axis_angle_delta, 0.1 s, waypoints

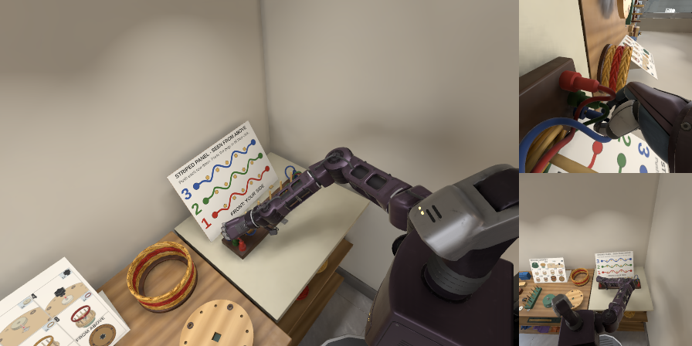R 626 -109 76, 76 -17 -63, 22 98 1, 10, tips 12 24 105, 13 55 106, 5 37 61, -8 34 54, -18 33 49. Base. Camera 155 301 908, 44 -59 -68, -84 -53 -8

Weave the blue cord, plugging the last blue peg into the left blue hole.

position: 0.1 0.2 1.0; rotation: 0.47 0.54 -0.70 21.6; gripper: 1.3; thumb: 0.0 -0.1 0.0; index: 0.0 0.1 0.0; middle: 0.0 0.0 0.2; ring: 0.0 0.0 0.0; little: 0.0 0.0 0.0
base: 0.0 0.0 0.0
